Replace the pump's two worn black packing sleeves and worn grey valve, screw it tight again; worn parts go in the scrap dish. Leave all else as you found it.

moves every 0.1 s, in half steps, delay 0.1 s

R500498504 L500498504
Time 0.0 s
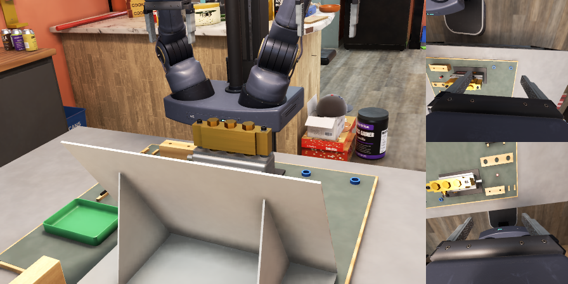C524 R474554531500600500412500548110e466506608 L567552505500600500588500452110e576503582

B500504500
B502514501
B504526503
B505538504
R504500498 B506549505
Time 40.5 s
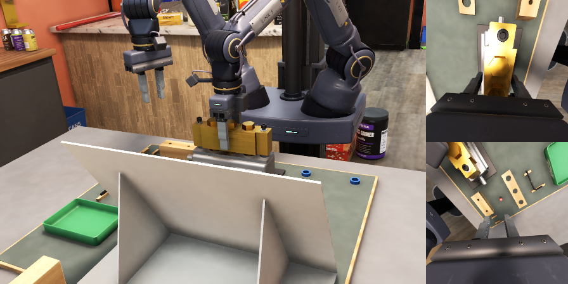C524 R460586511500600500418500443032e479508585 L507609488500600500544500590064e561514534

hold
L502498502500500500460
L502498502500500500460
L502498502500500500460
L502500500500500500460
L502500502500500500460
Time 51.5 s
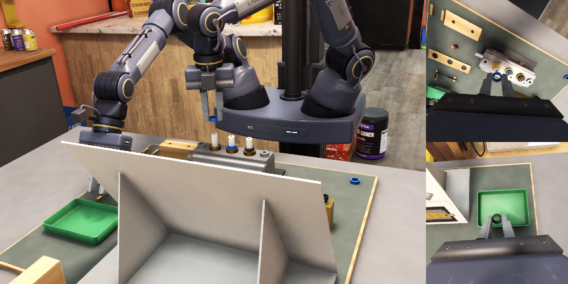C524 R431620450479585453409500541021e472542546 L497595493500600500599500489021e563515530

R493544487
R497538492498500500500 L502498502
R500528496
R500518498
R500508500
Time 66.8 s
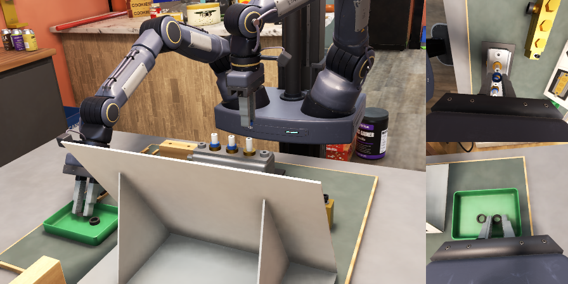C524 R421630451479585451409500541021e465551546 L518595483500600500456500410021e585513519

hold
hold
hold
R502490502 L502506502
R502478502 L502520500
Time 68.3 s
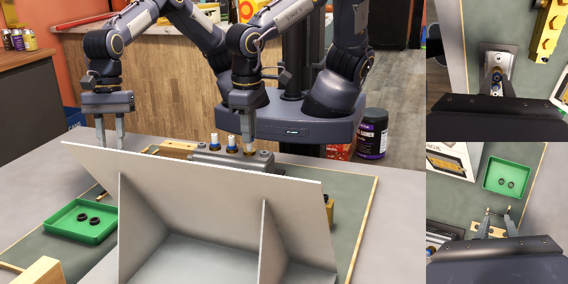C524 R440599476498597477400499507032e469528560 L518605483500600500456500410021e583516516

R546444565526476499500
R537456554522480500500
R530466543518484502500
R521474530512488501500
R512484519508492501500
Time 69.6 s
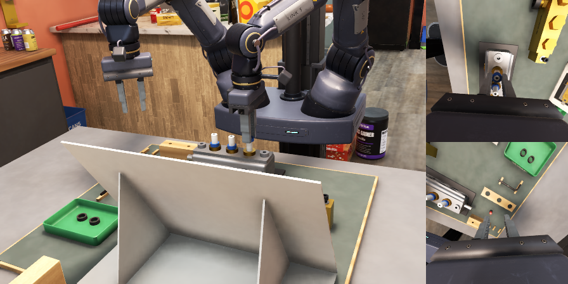C524 R451585492500600500401500485032e474519567 L518605483500600500456500410021e583516516

hold
hold
hold
L500508502
L502516502
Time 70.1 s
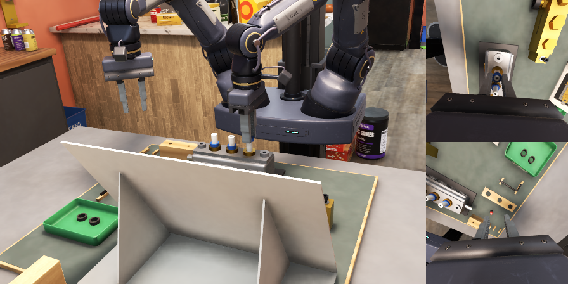C524 R451585492500600500401500485032e475519567 L518605483500600500456500410021e583516516

L502520502
L502518502
L502516500
L502512500
L502510502
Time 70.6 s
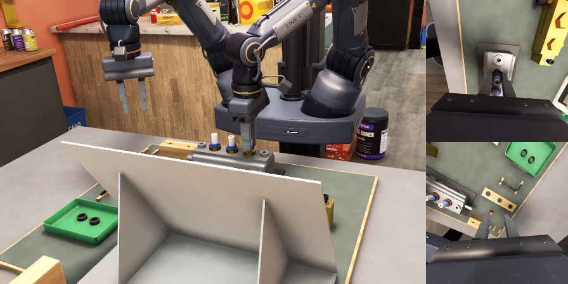C524 R451585492500600500401500485032e475519567 L518611483500600500456500410021e581517515

L502508502
hold
hold
L502502502500500498540
L502502502500500498540
L502502502500500500540
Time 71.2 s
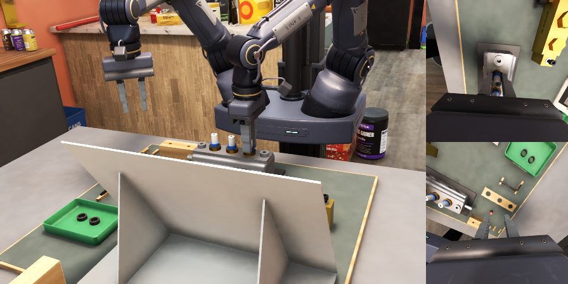C524 R451585492500600500401500485032e475519567 L518612483500600500456500410021e581518515

L502502502500500500540
L500500500500500500527
L500498500
hold
L502498502
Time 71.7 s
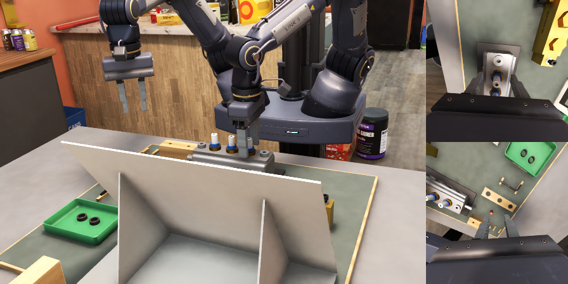C524 R451585492500600500401500485032e475519567 L518612483500600500456500410061e580518514

L502496502
L502480502
L502464502
L500448502
L502440496
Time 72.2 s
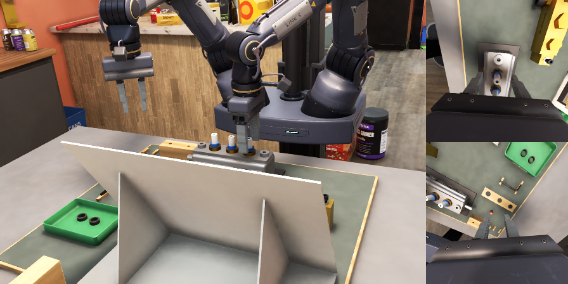C524 R451585492500600500401500485032e475519567 L518608483500600500456500410064e582517515

L511448473
L521462444
L530484415
L536502395
L538510393
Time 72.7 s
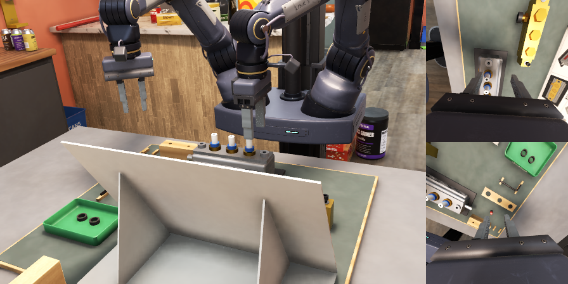C524 R451585492500600500401500485032e475519567 L522597471500600500456500410064e584517514

L538510399
L533512413
L527518424
L519530450
L511540473
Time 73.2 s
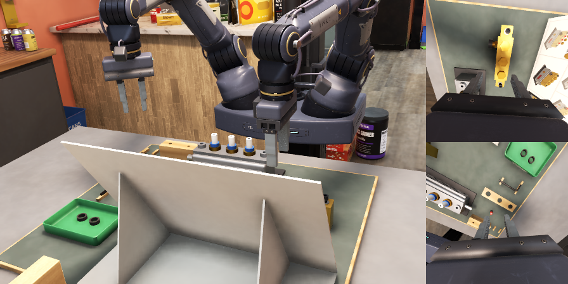C524 R451585492500600500401500485032e475519567 L531601445500600500456501410064e582529502

L505536488
L502524498
L502512502
L500504502
hold
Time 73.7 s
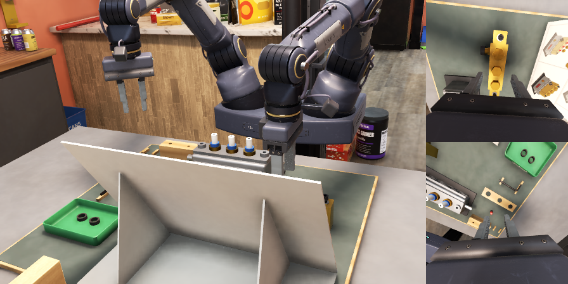C524 R451585492500600500401500485032e475518567 L532609441500600500456500410064e582533499

hold
L502524504
L502550504
L502562502
L502560500
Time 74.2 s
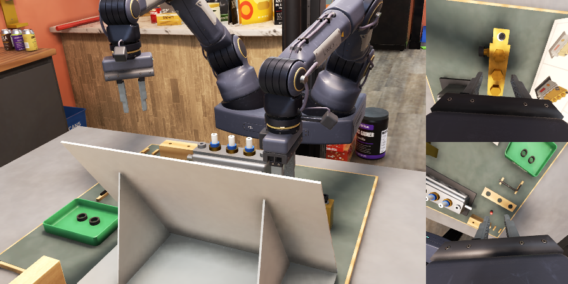C524 R451585492500600500401500485032e475519567 L532616441500600500456500410064e582535498

L502554502
L502544502
L502532502
L502524502
hold
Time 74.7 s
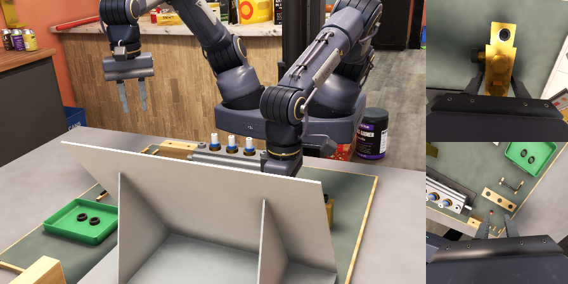C524 R451585492500600500401500485032e475519567 L532630441500600500456500410064e580540495

L500502502
hold
hold
L502498502500502500460
L502498502500502500460
L502498502500500500460
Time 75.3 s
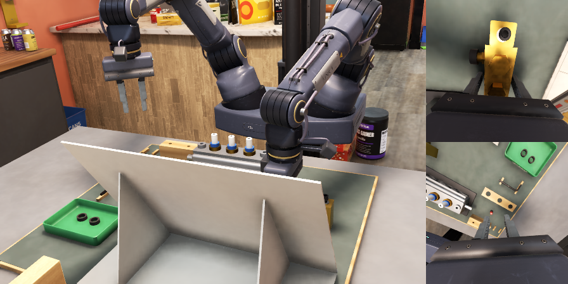C524 R451585492500600500401500485032e475519567 L532630441500600500456500410062e580540495

L500498502500500500460
L500498502500500500460
L500498502500500500490
L500488502500500500490
L500470502500500500490
L500440502
L500412500
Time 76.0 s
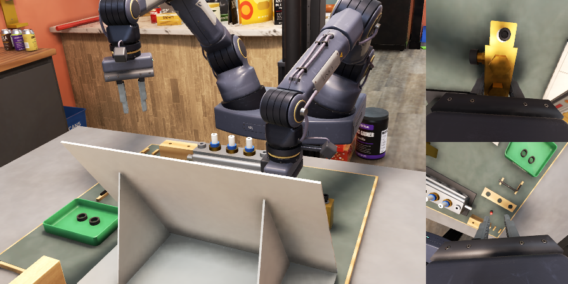C524 R451586492500600500401500485032e475519567 L533629441501600501456501410044e580540495

L500388504
L497380506
L487394527
L470420557
L458446582
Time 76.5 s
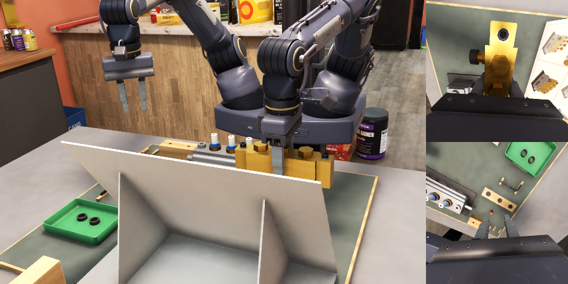C524 R451585492500600500401500485032e475518567 L531604443500600500456500410044e582530502

L451462594
L453472594
L453474592
L458476584
L460476581
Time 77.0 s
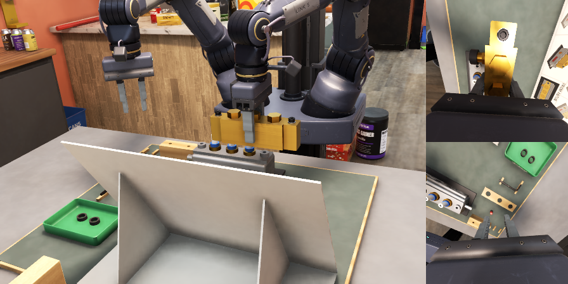C524 R451585492500600500401500485032e475518567 L519595467500600500456500410044e581519512

L465478571
L470482559
L475490550
L480500540
L490508525
